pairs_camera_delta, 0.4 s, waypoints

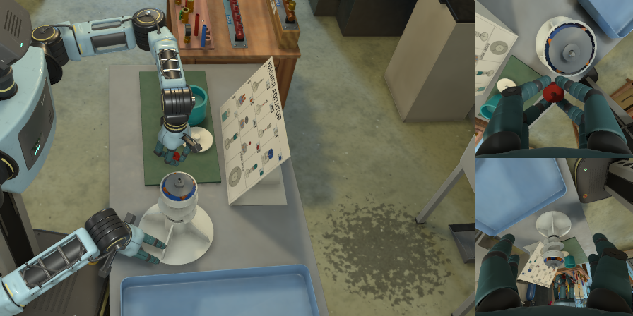R -243 197 1304, 5 25 97, -92 -36 14, 112, tips 19 -66 131, 19 66 131, -19 66 131, -19 -66 131. L -171 -4 1512, -12 60 79, -69 52 -50, 5, tips 19 9 129, 19 -12 130, -19 -10 129, -19 11 130. Base. Camera 1516, 12 -60 -79

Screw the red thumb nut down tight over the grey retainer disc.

R: position x=+0 y=+1 z=+0 middle middle_x=+0 middle_y=+0 middle_z=+0 | L: position x=+20 y=+47 z=-36 rotation rx=+3.6 ry=-17.0 rz=-23.6 grip=-5 thumb thumb_x=+0 thumb_y=-4 thumb_z=-2 index index_x=+0 index_y=+10 index_z=-4 middle middle_x=+0 middle_y=+7 middle_z=-3 ring ring_x=+0 ring_y=-9 ring_z=-4 | base forward=+0 left=+0 turn_left=+0.0
